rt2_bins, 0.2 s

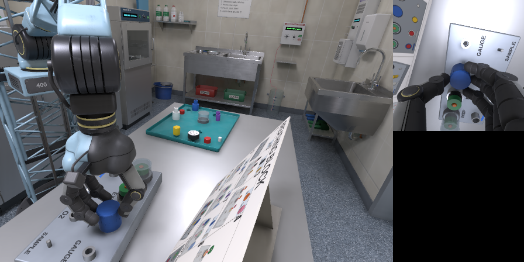R 849 -185 98, 0 0 -100, -82 -57 0, 41, tips 0 -29 176, 30 20 176, 0 35 179, -30 21 176. Base. Camera 1180 -348 439, -55 72 -43, 78 63 6

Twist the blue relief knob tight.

0 128 128 128 128 128 106 183 128 125 128 128 129 128 128 131 129 128 129 128 128 128 128
